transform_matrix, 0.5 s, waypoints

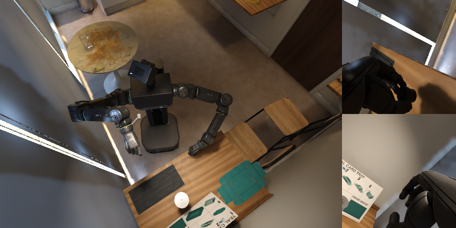R 500 -80 1364, 41 13 -90, 86 27 43, 15, tips 14 20 90, 14 59 92, 5 37 62, -8 34 55, -18 33 50. L 448 249 882, 34 2 -94, -7 100 0, 19, tips 12 -22 104, 19 -54 105, 5 -52 105, -8 -34 48, -18 -34 43. Base. Camera 714 48 2205, -42 5 -91, 13 99 0
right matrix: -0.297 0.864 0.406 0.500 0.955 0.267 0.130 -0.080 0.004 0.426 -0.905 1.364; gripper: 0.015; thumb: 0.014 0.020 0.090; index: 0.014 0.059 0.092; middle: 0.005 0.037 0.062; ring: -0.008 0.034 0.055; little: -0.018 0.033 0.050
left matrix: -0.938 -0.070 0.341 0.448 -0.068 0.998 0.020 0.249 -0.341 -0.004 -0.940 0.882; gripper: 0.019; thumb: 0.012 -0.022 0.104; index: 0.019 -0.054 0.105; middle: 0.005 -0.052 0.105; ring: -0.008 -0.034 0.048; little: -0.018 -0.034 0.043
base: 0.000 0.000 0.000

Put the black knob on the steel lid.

right matrix: -0.297 0.864 0.406 0.501 0.955 0.267 0.130 -0.081 0.004 0.426 -0.905 1.363; index: 0.014 0.058 0.092; little: -0.018 0.034 0.050
left matrix: -0.857 -0.411 0.311 0.547 -0.386 0.912 0.141 0.202 -0.342 0.001 -0.940 0.971; gripper: 0.004; thumb: 0.013 -0.037 0.100; index: 0.018 -0.046 0.103; middle: 0.004 -0.047 0.102; ring: -0.009 -0.036 0.047; little: -0.018 -0.035 0.042
